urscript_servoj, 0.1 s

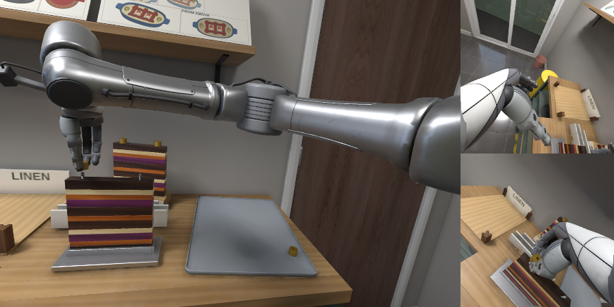R joints 88 32 -70 91 56 -96 93, 740 -24 237, 0 0 -100, 94 -34 0, 15, tips 16 35 134, 25 65 135, 7 68 135, -11 62 131. L joints 94 82 -60 125 -108 87 -22, 575 229 371, 64 -49 -59, -36 -87 33, 104, tips 9 10 133, 25 -112 135, 7 -113 135, -11 -113 131. Torso joints 717. Base. Camera 195 89 386, 66 -72 -21, -72 -69 9
servoj([1.5388, 0.5628, -1.2161, 1.5913, 0.9736, -1.6828, 1.6281]) # right
rq_move(217) # right
set_thumb([0.016, 0.035, 0.134]) # right
set_index([0.025, 0.065, 0.135]) # right
set_middle([0.007, 0.068, 0.135]) # right
set_ring([-0.011, 0.062, 0.131]) # right
servoj([1.6356, 1.4384, -1.0554, 2.1821, -1.8825, 1.5259, -0.3865]) # left
rq_move(0) # left
set_thumb([0.009, 0.010, 0.133]) # left
set_index([0.025, -0.112, 0.135]) # left
set_middle([0.007, -0.113, 0.135]) # left
set_ring([-0.011, -0.113, 0.131]) # left
set_torso([0.717])
set_base([0.000, 0.000, 0.0000])

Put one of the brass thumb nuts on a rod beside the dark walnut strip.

servoj([1.5372, 0.5620, -1.2168, 1.5908, 0.9705, -1.6798, 1.6288]) # right
rq_move(255) # right
set_thumb([0.014, 0.046, 0.131]) # right
set_index([0.023, 0.059, 0.133]) # right
set_middle([0.007, 0.062, 0.133]) # right
set_base([0.000, 0.000, -0.0001])
